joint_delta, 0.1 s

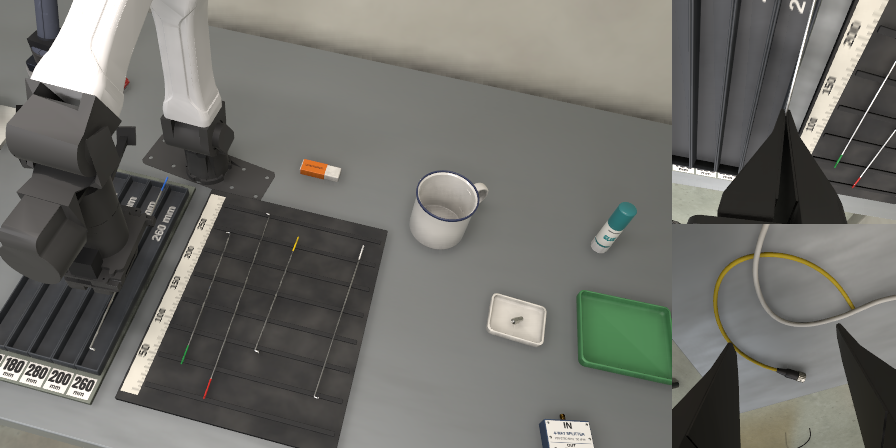R joints 0 27 72 83 88 1, 399 -294 117, -4 3 -100, 2 100 3, 75. L joints -6 -4 118 64 90 6, 273 318 78, 2 0 -100, -20 98 -1, 1. Camera 576 665 735, -55 -16 -82, -37 93 7

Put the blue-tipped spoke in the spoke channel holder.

L521508522466500485499
